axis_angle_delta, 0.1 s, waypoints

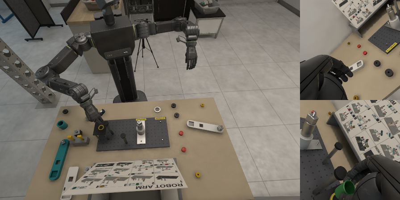R 567 -208 186, -1 0 -100, 95 31 0, 17, tips 13 25 104, 20 54 105, 6 55 105, -9 35 47, -18 35 43. L 404 417 291, 0 1 -100, -97 26 0, 53, tips 13 -7 105, 18 -72 106, 3 -71 105, -11 -72 102, -23 -74 92. Base. Camera 1025 -17 899, -57 15 -81, 30 95 -3

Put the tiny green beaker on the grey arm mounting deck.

right position: 1.3 -1.4 -1.8; rotation: -0.19 -0.21 -0.96 1.9; gripper: 0.2; thumb: 0.1 1.2 -0.4; index: -0.1 -0.7 -0.2; middle: 0.0 -0.6 -0.2; ring: 0.1 -0.1 0.1; little: 0.1 -0.1 0.1
left position: -0.1 0.1 0.0; rotation: -0.65 0.08 0.75 0.8; thumb: 0.0 0.1 0.0; index: 0.0 0.0 0.0; middle: 0.0 0.0 0.1; ring: 0.0 0.0 0.0; little: 0.0 0.0 0.0
base: 0.0 0.0 0.0
